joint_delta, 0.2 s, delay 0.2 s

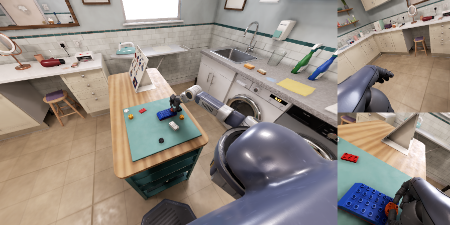R joints 73 65 -82 83 63 -54 21, 559 -379 51, 6 21 -98, 99 -16 2, 4, tips 18 33 106, 18 62 108, 6 43 74, -10 40 66, -21 39 60. L joints -37 -58 133 139 96 -90 27, 234 389 246, 35 -17 -92, -79 -58 -19, 96, tips 15 12 123, 21 -106 124, 4 -106 125, -13 -107 122, -28 -104 102. Torso joints 589. Base. Head -33 45. Camera 99 -45 592, 59 -38 -71, -55 -84 0

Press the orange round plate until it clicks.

R501494500497501505496499t500500499i501495499m499500500r500500500l500500500 B500500500
